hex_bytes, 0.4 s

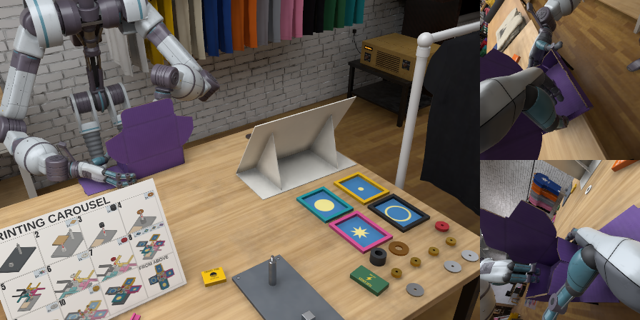R -472 860 1432, 82 -2 57, 57 20 -80, 119, tips 21 -37 137, 30 155 135, 4 154 137. L -327 823 1527, 34 94 5, 78 -32 54, 38, tips 21 -27 154, 30 -85 154, 6 -86 154. Base. Camera 907, -2 52 85, 100 4 0

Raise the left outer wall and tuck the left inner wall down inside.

8098018028008008000008008008008007F28078178137FC804804800800800800CFC8077E17F2800800800800800800800800800
